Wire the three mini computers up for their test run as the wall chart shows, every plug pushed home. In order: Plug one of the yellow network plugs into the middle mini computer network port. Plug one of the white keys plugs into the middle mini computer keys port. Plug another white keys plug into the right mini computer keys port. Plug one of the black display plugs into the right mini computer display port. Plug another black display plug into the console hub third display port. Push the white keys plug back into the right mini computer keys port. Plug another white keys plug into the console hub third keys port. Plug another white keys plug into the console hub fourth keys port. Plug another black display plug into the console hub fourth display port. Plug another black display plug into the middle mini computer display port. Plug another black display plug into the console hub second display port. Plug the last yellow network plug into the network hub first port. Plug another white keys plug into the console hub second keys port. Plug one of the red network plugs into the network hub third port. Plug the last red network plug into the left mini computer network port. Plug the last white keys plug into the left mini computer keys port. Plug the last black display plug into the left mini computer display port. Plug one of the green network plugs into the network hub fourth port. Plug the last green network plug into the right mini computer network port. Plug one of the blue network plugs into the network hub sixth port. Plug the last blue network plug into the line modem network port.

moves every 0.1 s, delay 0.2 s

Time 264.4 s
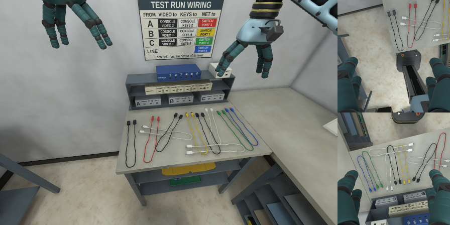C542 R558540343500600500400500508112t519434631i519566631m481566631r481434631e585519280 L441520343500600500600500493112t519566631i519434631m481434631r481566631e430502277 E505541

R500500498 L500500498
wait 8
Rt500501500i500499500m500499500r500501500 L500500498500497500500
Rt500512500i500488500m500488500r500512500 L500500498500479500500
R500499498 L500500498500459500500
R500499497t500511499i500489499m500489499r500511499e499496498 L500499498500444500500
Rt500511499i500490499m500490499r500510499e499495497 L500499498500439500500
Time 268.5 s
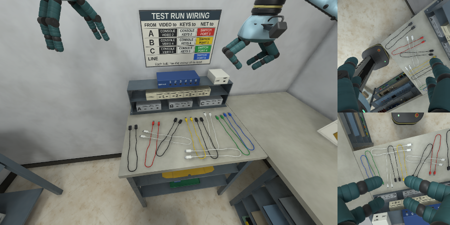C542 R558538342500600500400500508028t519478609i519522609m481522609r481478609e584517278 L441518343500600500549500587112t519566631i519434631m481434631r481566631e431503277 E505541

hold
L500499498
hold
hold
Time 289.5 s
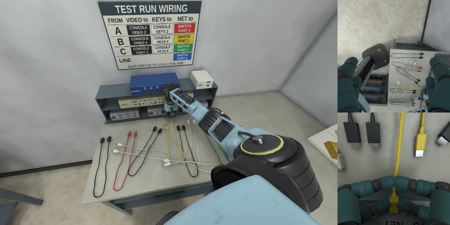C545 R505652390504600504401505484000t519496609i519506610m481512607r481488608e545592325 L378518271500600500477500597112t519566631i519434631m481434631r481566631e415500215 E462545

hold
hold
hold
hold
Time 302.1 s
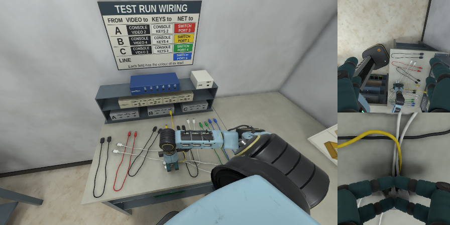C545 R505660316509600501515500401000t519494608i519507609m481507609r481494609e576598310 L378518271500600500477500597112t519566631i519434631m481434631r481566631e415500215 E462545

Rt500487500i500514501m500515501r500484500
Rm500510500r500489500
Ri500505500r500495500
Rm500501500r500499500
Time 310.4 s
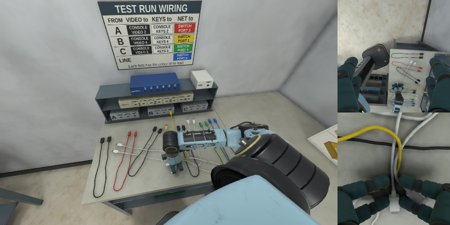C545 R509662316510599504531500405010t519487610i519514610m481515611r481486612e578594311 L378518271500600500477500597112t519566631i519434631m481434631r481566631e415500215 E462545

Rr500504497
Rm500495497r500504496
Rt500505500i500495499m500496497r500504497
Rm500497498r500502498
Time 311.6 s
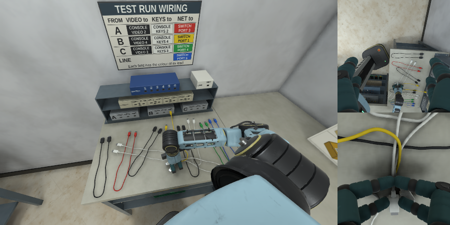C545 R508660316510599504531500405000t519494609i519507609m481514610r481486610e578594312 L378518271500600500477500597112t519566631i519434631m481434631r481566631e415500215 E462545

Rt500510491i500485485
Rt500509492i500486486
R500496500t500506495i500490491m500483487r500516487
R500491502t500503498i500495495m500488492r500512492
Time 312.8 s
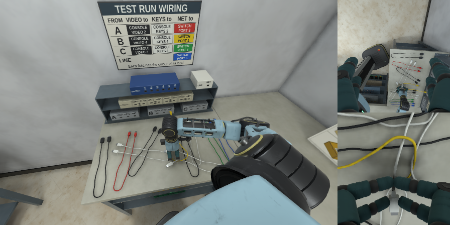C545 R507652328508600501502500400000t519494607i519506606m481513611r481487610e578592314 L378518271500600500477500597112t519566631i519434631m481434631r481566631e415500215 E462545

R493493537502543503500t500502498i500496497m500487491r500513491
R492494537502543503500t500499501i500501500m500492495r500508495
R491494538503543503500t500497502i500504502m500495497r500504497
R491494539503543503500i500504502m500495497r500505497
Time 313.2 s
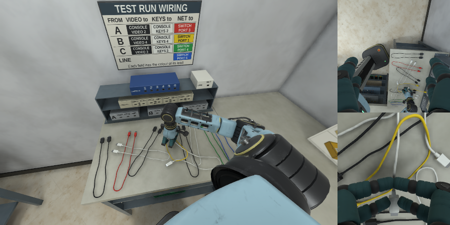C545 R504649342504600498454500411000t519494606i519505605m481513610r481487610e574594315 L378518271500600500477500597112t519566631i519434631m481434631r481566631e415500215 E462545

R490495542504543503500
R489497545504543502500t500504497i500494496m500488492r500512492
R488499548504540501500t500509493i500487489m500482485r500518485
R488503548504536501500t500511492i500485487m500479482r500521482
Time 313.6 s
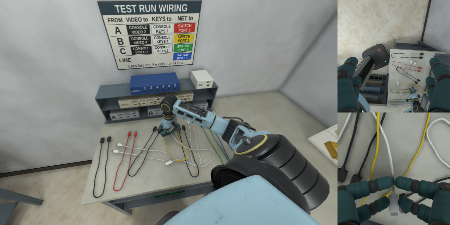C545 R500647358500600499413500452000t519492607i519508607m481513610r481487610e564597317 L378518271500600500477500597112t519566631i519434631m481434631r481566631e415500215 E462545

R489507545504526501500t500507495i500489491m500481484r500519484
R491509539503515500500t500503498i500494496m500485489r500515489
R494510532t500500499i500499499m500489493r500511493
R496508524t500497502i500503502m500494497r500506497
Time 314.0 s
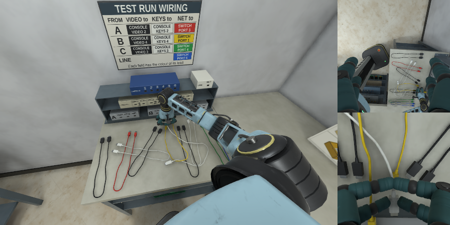C545 R497649372499600501401500483000t519495606i519505605m481513610r481487610e555597319 L378518271500600500477500597112t519566631i519434631m481434631r481566631e415500215 E462545

R498506515t500497502i500504502m500495497r500505497
Rm500495497r500505497
R500501502t500501499i500498499m500492494r500508494 L501500498
Rt500507495i500490493m500485488r500516488
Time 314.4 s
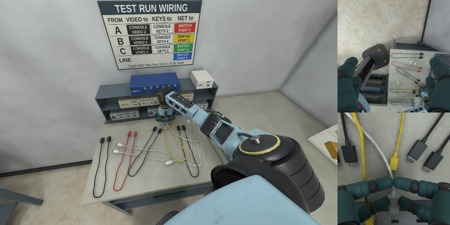C545 R495652380500600502401500486000t519492608i519508606m481514611r481486611e547595322 L378518271500600500477500597112t519566631i519434631m481434631r481566631e416500215 E462545

R500499499501500500500t500511491i500485487m500479481r500521481
R500499499i500487489
Rt500505496i500492494m500483486r500517486
Rt500502499i500497498m500487491r500513491
R500499500t500499501i500502501m500492495r500508495
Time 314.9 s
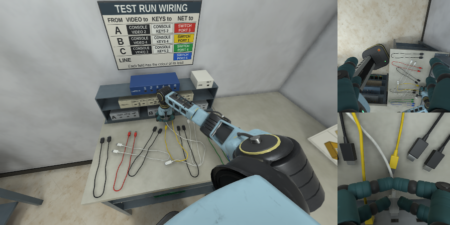C545 R495652381500600503401500486000t519494606i519505604m481513610r481487610e547595322 L378518271500600500477500597112t519566631i519434631m481434631r481566631e415500215 E462545

R500499503t500496502i500505503m500495498r500504498
R500499506500499501500m500495497r500505497
R500500507t500498501
R499499507t500504497i500494496m500488492r500512492
R499499507500500500500t500510493i500487489m500482485r500518485
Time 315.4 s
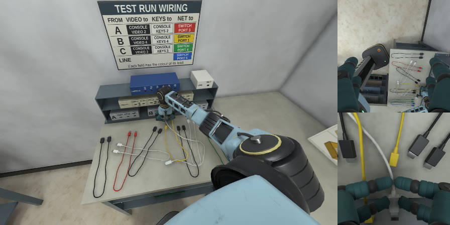C545 R495652382499600503401500485002t519491608i519509607m481514611r481486611e546594322 L378518271500600500477500597112t519566631i519434631m481434631r481566631e415500215 E462545

R499499506t500511491i500484486m500479481r500521481
R499497504t500507495i500490492m500481484r500519484
R500495502t500503498i500495496m500485489r500515489
R500495503t500500501i500499500m500489493r500511493
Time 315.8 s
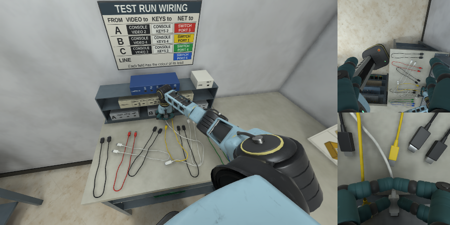C545 R494652385499600503401500485000t519495605i519505604m481513610r481487610e543592323 L378518271500600500477500597112t519566631i519434631m481434631r481566631e415500215 E462545

R500497504t500497502i500504502m500494496r500506496
R499498506t500499501i500501501m500492495r500508495
R499498508t500505497i500493495m500485489r500515489
R499499508t500510492i500486488m500479482r500521482
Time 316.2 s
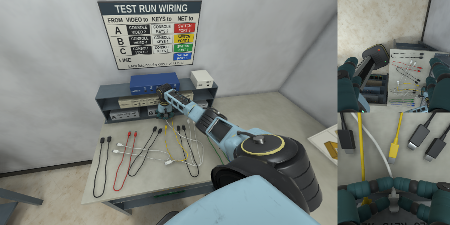C545 R494651386499600503401500485000t519493607i519507606m481514611r481487610e542592324 L378518271500600500477500597112t519566631i519434631m481434631r481566631e415500215 E462545

R499500508t500510493i500486489m500479482r500521482
R500500507
R500500506t500510493
R501500500
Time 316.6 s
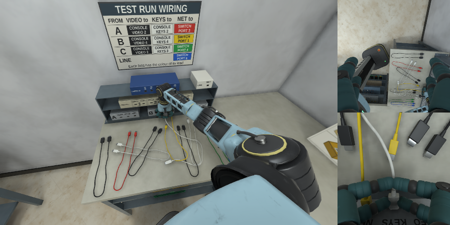C545 R494651389499600503401500485000t519494607i519505605m481513610r481487610e540590326 L378518271500600500477500597112t519566631i519434631m481434631r481566631e415500216 E462545

R501499496t500510492i500486489
R502499495
Rt500511492
hold
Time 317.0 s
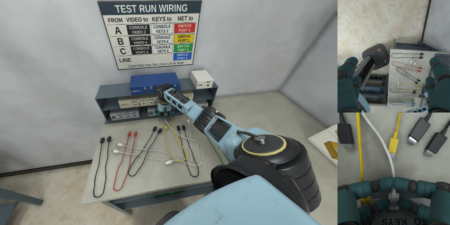C545 R494651388499600503401500485000t519495607i519505606m481513610r481487610e540590325 L378518271501600500477500597112t519566631i519434631m481434631r481566631e415500215 E462545

Ri500485488
hold
hold
R500498499
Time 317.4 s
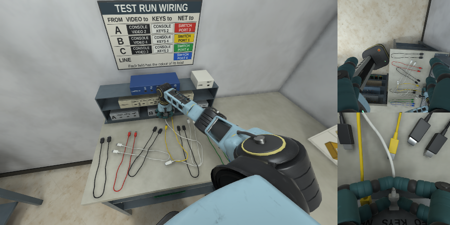C545 R494651387499600503401500485000t519495608i519505607m481513610r481487610e541591324 L378518271500600500477500597112t519566631i519434631m481434631r481566631e416500214 E462545

R500498501
R500498504t500511490
R500499505
R500499505
hold
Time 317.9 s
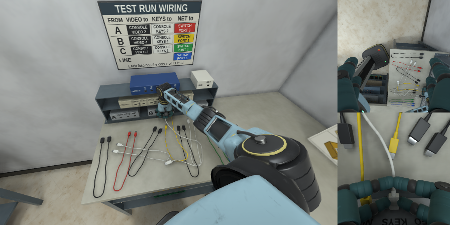C545 R494651388499600503401500485000t519495608i519505607m481513610r481487610e540590325 L378518271500600500477500597112t519566631i519434631m481434631r481566631e415500215 E462545

R500499503
R501499501
hold
R501499501
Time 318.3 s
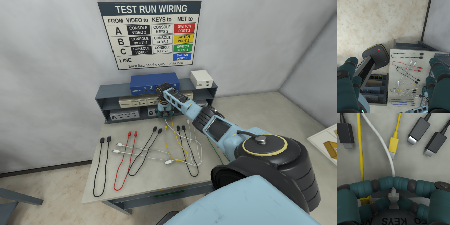C545 R494651389499600503401500485000t519495608i519505607m481513610r481487610e539590326 L378518271501600500477500597112t519566631i519434631m481434631r481566631e415500216 E462545

hold
hold
R501500500
hold
hold
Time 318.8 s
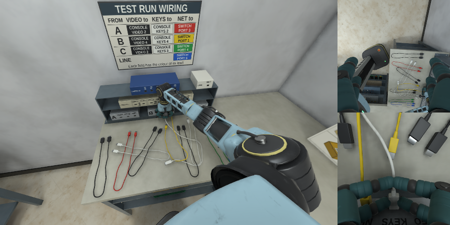C545 R494651388499600503401500485000t519495608i519505607m481513610r481487610e540590325 L378518271500600500477500597112t519566631i519434631m481434631r481566631e415500216 E462545

hold
R501499499
hold
hold
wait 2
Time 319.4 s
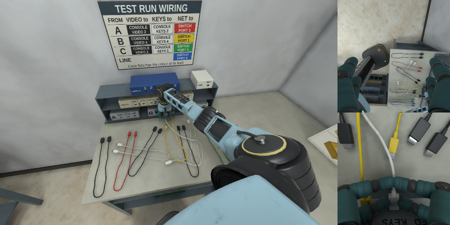C545 R494651388499600503401500485000t519495608i519505607m481513610r481487610e540590325 L378518271500600500477500597112t519566631i519434631m481434631r481566631e415500215 E462545

R501499499
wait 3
Rt500509491i500487488m500481483r500519483
Rt500502496i500496495m500489490r500511490
Rt500492500i500508501m500500497r500500497
Rt500489501i500513503m500505499r500494499
Rt500489502m500505499
Ri500508502m500504499r500495500
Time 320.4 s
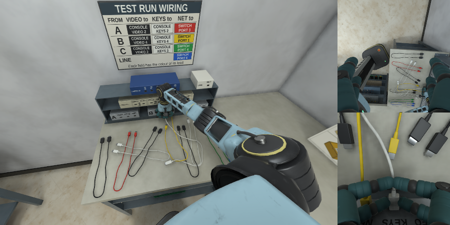C545 R494651388499600503401500485000t519493607i519506606m481514610r481487610e540591325 L378518271500600500477500597112t519566631i519434631m481434631r481566631e416500215 E462545

Rm500502500r500498500
hold
R500496498
R500490499m500499500
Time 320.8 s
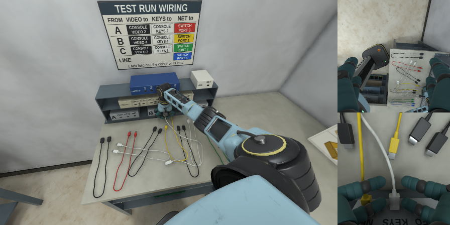C545 R494651388499600503401500485020t519482609i519518609m481519609r481481609e540590325 L378518271500600500477500597112t519566631i519434631m481434631r481566631e415500215 E462545

R501485495t500497500i500503500m500502500r500498500
R503482485
R510484476
R523488471499501500500
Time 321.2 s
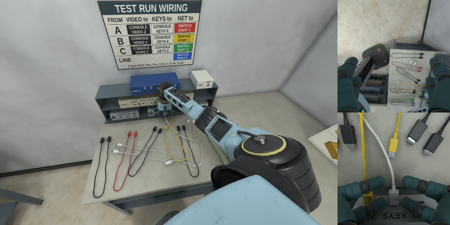C545 R494648387499600503401500485023t519480609i519520609m481519609r481480609e541590325 L378518271500600500477500597112t519566631i519434631m481434631r481566631e416500215 E462545

R540493475498503500500
R555498485497505500500
R565504495496508499500
R569508501496509499500
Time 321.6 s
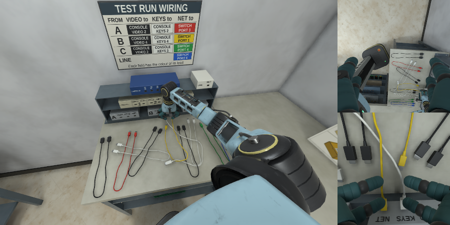C545 R503644379499600503401499487026t519479609i519521609m481521609r481479609e554594322 L378518271501600500477500597112t519566631i519434631m481434631r481566631e416500215 E462545

R568511503496509499500
R562512503496508499500
R554513503497507499500
R545514502498505500500
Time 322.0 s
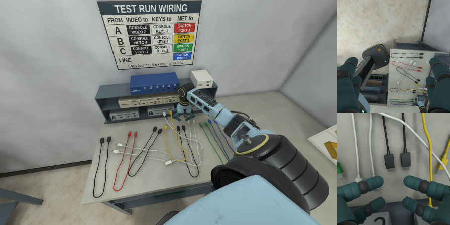C545 R525647380499600499400499497026t519479609i519521609m481521609r481479609e569593318 L378518271501600500477500597112t519566631i519434631m481434631r481566631e415500215 E462545

R536514501499503500500
R526513500
R516510500
R508505499
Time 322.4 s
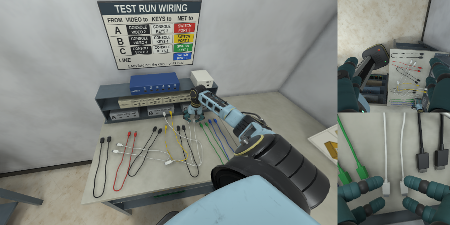C545 R540652381499600496400499503026t519479609i519521609m481521609r481479609e576591316 L378518271500600500477500597112t519566631i519434631m481434631r481566631e415500215 E462545

hold
R501500498
hold
hold
R500499499
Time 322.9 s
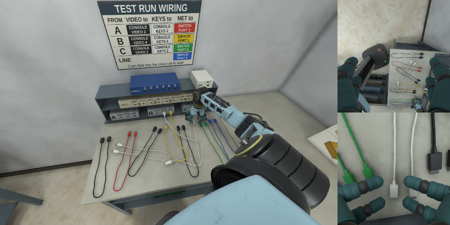C545 R543655381499600496400500503026t519479609i519521609m481521609r481479609e578591315 L378518271500600500477500597112t519566631i519434631m481434631r481566631e415500215 E462545

hold
R500502498t500501499i500498499m500498499r500502499
R499508497500502499500t500503499i500495498m500496498r500505498
R499513497t500501499i500499499m500499499r500501499
R499516497t500500501i500500501m500500501r500499501
R499516497501501500500i500501501
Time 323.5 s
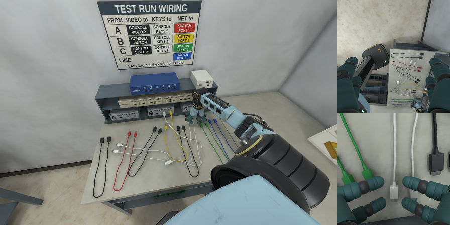C545 R543656381500600496400500504022t519480608i519519608m481519608r481482608e577591315 L378518271500600500477500597112t519566631i519434631m481434631r481566631e415500215 E462545

R500514498r500499501
R500510498
R500507498
R500504498
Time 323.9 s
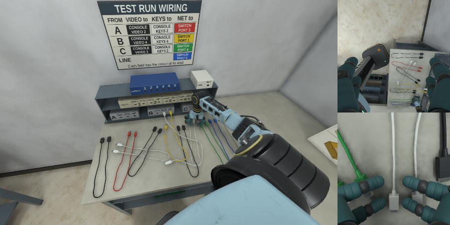C545 R543662380500600497400500505023t519480609i519519609m481519609r481480609e576593314 L378518271500600500477500597112t519566631i519434631m481434631r481566631e415500215 E462545

hold
hold
Rm500502500
Rt500505499i500495500m500496500r500505500
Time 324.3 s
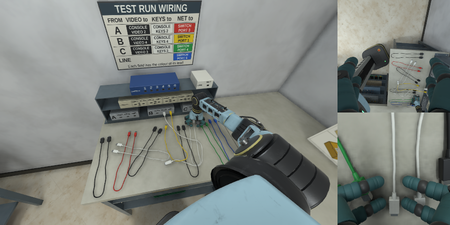C545 R543663381500600497400500505023t519480609i519519609m481519609r481481609e575593314 L378518271500600500477500597112t519566631i519434631m481434631r481566631e415500215 E462545

hold
Rt500505500i500495500m500496501
R500500499t500505500i500495500m500496501r500504501
Rt500505500i500495500m500501501r500499501
Rt500505500i500495500
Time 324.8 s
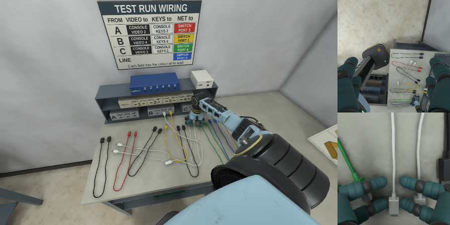C545 R543663381500600497400500505014t519485609i519515609m481515608r481485608e575593314 L378518271500600500477500597112t519566631i519434631m481434631r481566631e415500215 E462545

Rt500505500i500495500r500499500
Rt500505500i500495500
Rt500505500i500495500
Rt500501499i500498498m500497499r500503499
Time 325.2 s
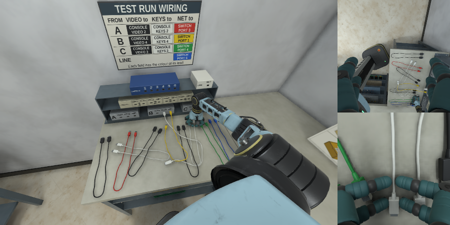C545 R543663381500600497400500505001t519492609i519509609m481515608r481485609e575594314 L378518271500600500477500597112t519566631i519434631m481434631r481566631e415500215 E462545

Rt500505495i500491493m500490494r500510494
Rt500509491i500485486m500483488r500517488
Rt500511490i500483484m500482486r500518486
hold
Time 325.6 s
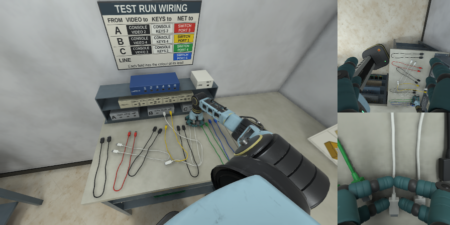C545 R543663381500600497400500505000t519494608i519506608m481513608r481487608e575594314 L378518271500600500477500597112t519566631i519434631m481434631r481566631e415500215 E462545

hold
hold
hold
hold
R499499498
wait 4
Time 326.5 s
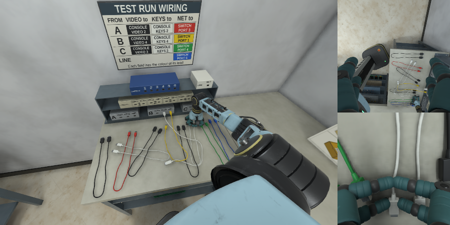C545 R543663380500600497400500505000t519494607i519505608m481513608r481487608e575594314 L378518271500600500477500597112t519566631i519434631m481434631r481566631e415500215 E462545

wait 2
R501494498
R502489498
R504481498
R507476498500498500500
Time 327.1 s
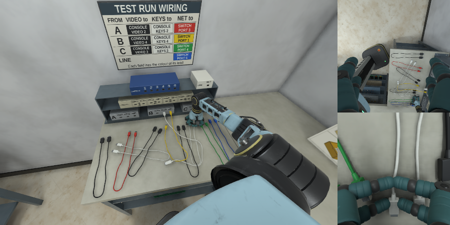C545 R543663380500600497400500505000t519494607i519505608m481513608r481487608e575593314 L378518271500600500477500597112t519566631i519434631m481434631r481566631e415500215 E462545

R516471497502493500500
R524471497504488500500
R528476505505485501500
R527484513504485501500
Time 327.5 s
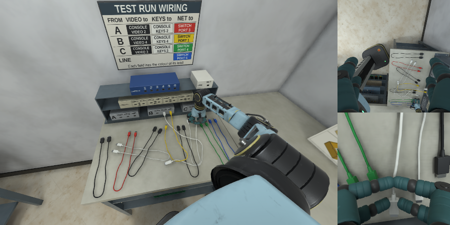C545 R547655380500600498400500501000t519494607i519505608m481513608r481487608e580590313 L378518271500600500477500597112t519566631i519434631m481434631r481566631e415500215 E462545

R518495521503490500500
R508503524
R500506521
R497506516
